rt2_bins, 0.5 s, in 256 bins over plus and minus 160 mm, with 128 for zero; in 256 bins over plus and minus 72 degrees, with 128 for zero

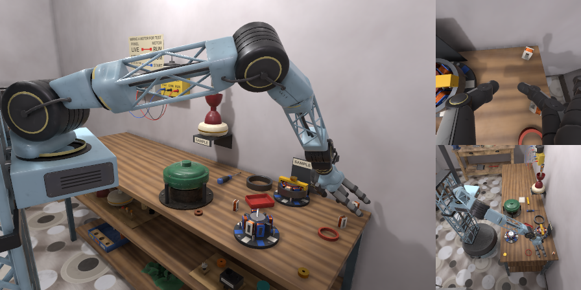R 963 -238 88, 57 6 -82, 9 -100 -1, 38, tips 0 -32 176, 30 124 157, 0 30 178, -30 125 157. Base. Camera 13 -741 583, 57 77 -29, 81 -59 3

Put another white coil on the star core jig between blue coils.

0 201 104 118 128 126 102 191 128 128 128 128 128 128 128 128 128 128 128 128 128 128 128
